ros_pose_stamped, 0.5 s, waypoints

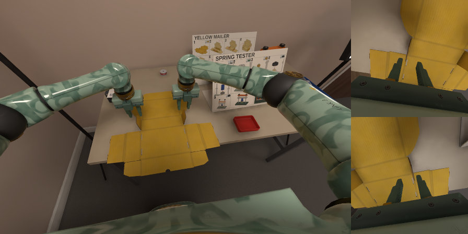R 538 -112 121, -1 2 -100, 1 -100 -2, 35. L 526 118 121, 0 -3 -100, 0 -100 3, 35. Base. Head -9 53. Camera 135 -11 582, 60 -9 -80, -15 -99 0
right_pose: {position: {x: 0.5376, y: -0.1120, z: 0.1211}, orientation: {x: -1.000, y: -0.007, z: 0.006, w: 0.012}}
right_gripper: {position: 0.0348}
left_pose: {position: {x: 0.5262, y: 0.1176, z: 0.1210}, orientation: {x: 1.000, y: 0.001, z: 0.002, w: 0.017}}
left_gripper: {position: 0.0348}
base: {forward: 0.0000, left: 0.0000, turn_left: 0.000}
head: {pan: -0.150, tilt: 0.921}

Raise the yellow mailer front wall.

right_pose: {position: {x: 0.4829, y: -0.0904, z: 0.1139}, orientation: {x: -1.000, y: -0.006, z: 0.004, w: -0.003}}
right_gripper: {position: 0.0970}
left_pose: {position: {x: 0.4827, y: 0.1025, z: 0.1179}, orientation: {x: 0.988, y: -0.144, z: 0.059, w: -0.001}}
left_gripper: {position: 0.0925}
